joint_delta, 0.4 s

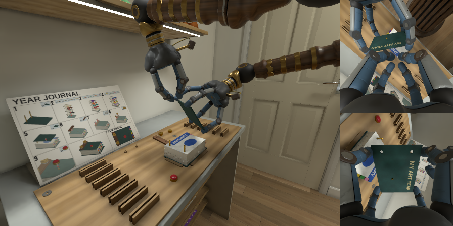R joints 4 -13 -6 88 58 -50 -35, 554 -24 979, 49 68 -54, 80 -12 58, 157, tips 0 -88 179, 88 1 180, 2 88 179, -86 -2 179. L joints -40 18 36 84 6 -110 5, 584 47 1059, -21 -25 -94, -98 6 20, 21, tips 0 21 178, 19 1 178, 0 -20 178, -20 0 178. Torso joints 743. Base. Camera 249 504 1168, 59 -75 -30, -79 -61 -1

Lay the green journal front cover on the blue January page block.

R531501403548218504870485t500507500i489492500m495489501r511505501 L555462433556446494237513t500506501i506499501m500493501r493500501 B500500500
